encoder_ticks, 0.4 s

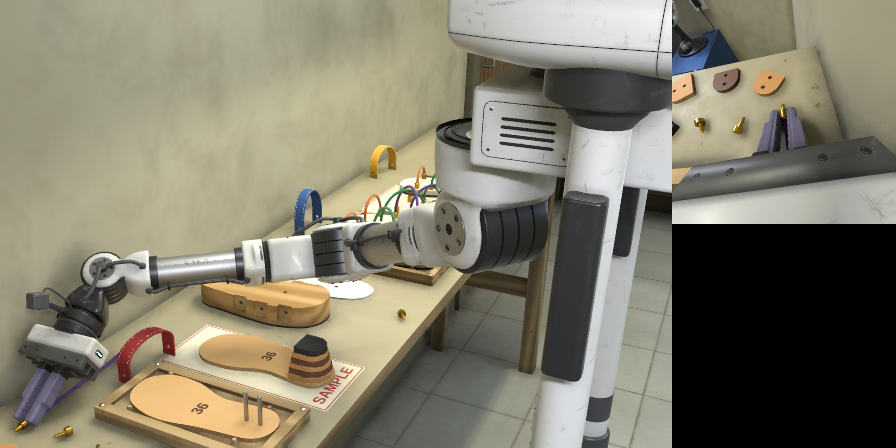R joints 38 63 -85 77 -66 61 -71, 807 207 15, -5 82 -56, 100 6 0, 11. Torso joints 669. Base. Camera 20 824 659, 42 -83 -37, -89 -45 0
2483,2763,1082,2921,1293,2747,1242,11,669,0,0,2048

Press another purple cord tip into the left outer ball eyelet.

2497,2779,1082,2950,1289,2745,1271,0,669,0,0,2048
